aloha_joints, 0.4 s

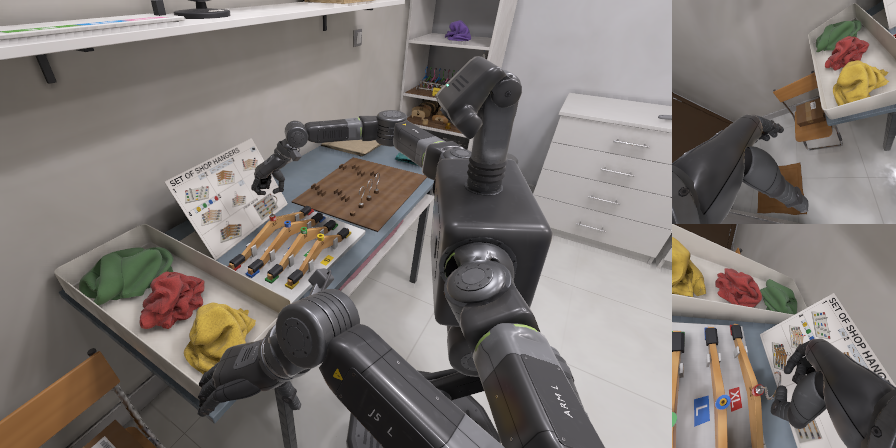R joints 97 60 -93 82 93 -52 -3, 591 -346 197, 0 -1 -100, 91 41 0, 10, tips 18 29 106, 18 65 107, 6 44 74, -10 40 66, -22 39 60. L joints 66 101 -42 131 86 -70 36, 355 382 294, 0 0 -100, -100 0 0, 96, tips 15 12 123, 21 -106 124, 4 -106 125, -13 -107 122, -28 -104 102. Torso joints 253. Base. Camera 186 653 806, 15 -81 -57, -98 -18 0
[1.145, 1.763, -0.740, 2.292, 1.503, -1.225, 0.627, 1.00, 0.015, 0.012, 0.123, 0.021, -0.106, 0.124, 0.004, -0.106, 0.125, -0.013, -0.107, 0.122, -0.028, -0.104, 0.102, 1.685, 1.041, -1.622, 1.426, 1.615, -0.914, -0.048, 0.10, 0.018, 0.029, 0.106, 0.018, 0.065, 0.107, 0.006, 0.044, 0.074, -0.010, 0.040, 0.066, -0.022, 0.039, 0.060, 0.253, 0.000, 0.000, 0.000]

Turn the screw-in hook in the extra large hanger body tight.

[1.146, 1.763, -0.737, 2.291, 1.505, -1.227, 0.626, 1.00, 0.015, 0.012, 0.123, 0.021, -0.106, 0.124, 0.004, -0.106, 0.125, -0.013, -0.107, 0.122, -0.028, -0.104, 0.102, 1.533, 0.854, -1.333, 0.978, 1.980, -1.325, -1.078, 0.10, 0.018, 0.029, 0.106, 0.018, 0.065, 0.107, 0.006, 0.044, 0.074, -0.010, 0.040, 0.066, -0.021, 0.039, 0.059, 0.252, 0.000, 0.000, 0.000]
